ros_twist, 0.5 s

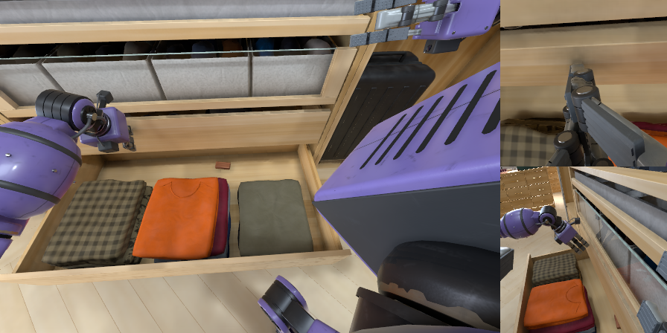R 354 -480 618, 81 56 -20, 48 -81 -34, 128. L 814 -123 294, 44 -29 -85, -56 -83 0, 0. Camera 241 -54 743, 38 -44 -81, -75 -66 0

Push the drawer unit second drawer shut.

right_twist: {linear: {x: 0.000, y: 0.000, z: 0.000}, angular: {x: 0.00, y: 0.00, z: 0.00}}
right_gripper: {position: 0.128}
left_twist: {linear: {x: -0.112, y: 0.105, z: -0.031}, angular: {x: 0.00, y: 0.00, z: 0.00}}
left_gripper: {position: 0.000}
